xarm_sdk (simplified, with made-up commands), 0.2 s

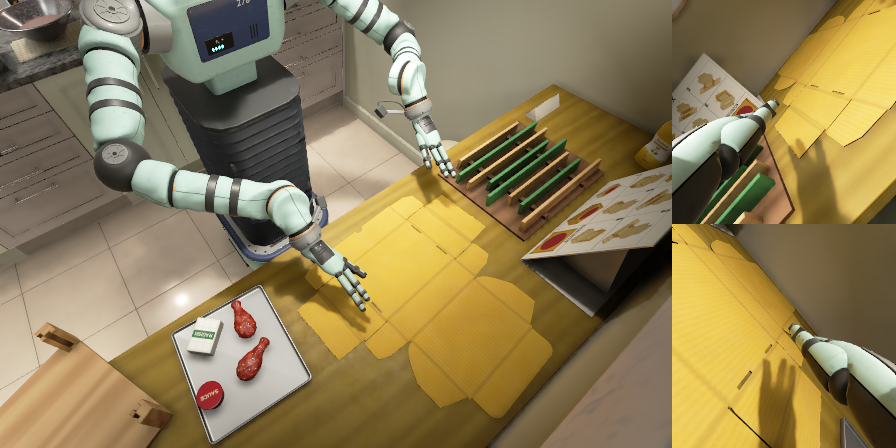R 672 -124 774, 17 1 -99, 98 8 17, 25, tips 47 87 63, 22 121 81, 3 128 86. L 562 233 811, 12 -1 -99, -99 6 -12, 24, tips 47 -87 62, 22 -121 81, 3 -127 89. Base. Camera 940 -304 1445, -47 33 -82, 60 80 -3
right.set_servo_cartesian([672.5, -123.9, 773.9, 170.2, 0.1, 94.8])
right.set_gripper_position(264)
right.move_thumb(46.8, 87.2, 62.7)
right.move_index(22.3, 121.3, 80.8)
right.move_middle(3.2, 128.2, 86.1)
left.set_servo_cartesian([562.1, 233.1, 810.9, -173.4, 0.0, -93.5])
left.set_gripper_position(254)
left.move_thumb(47.0, -87.3, 62.4)
left.move_index(22.3, -121.3, 80.8)
left.move_middle(3.3, -126.7, 88.6)
base.move(0.0, 0.0, 0.0)

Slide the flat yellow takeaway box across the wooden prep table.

right.set_servo_cartesian([672.3, -123.7, 769.1, 170.1, 0.1, 94.8])
right.set_gripper_position(262)
right.move_thumb(46.6, 87.2, 62.7)
right.move_index(22.4, 122.4, 79.9)
right.move_middle(3.2, 127.5, 86.5)
left.set_servo_cartesian([599.9, 195.6, 800.2, -171.6, 0.0, -94.0])
left.set_gripper_position(250)
left.move_thumb(46.4, -86.6, 63.1)
left.move_index(22.4, -122.5, 79.9)
left.move_middle(3.3, -128.7, 85.4)
base.move(0.0, 0.1, 0.0)
